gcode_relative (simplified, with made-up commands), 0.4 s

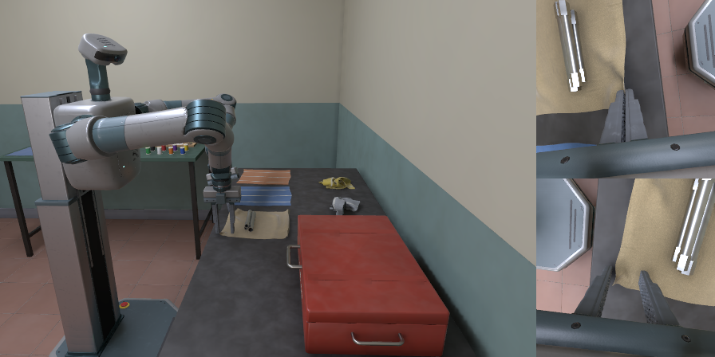R 473 -47 19, 1 3 -100, 100 0 1, 44. L 472 145 21, 25 -24 -94, -97 1 -26, 2. Base. Camera 685 -1274 625, -4 95 -31, 100 4 -1

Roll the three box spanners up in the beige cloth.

T1 G91 G1 X0.1 Y-0.1 Z-4.2 A0.0 B0.0 C0.0 S38.9
T2 G91 G1 X1.9 Y-0.4 Z0.3 A3.1 B5.3 C0.8 S2.2
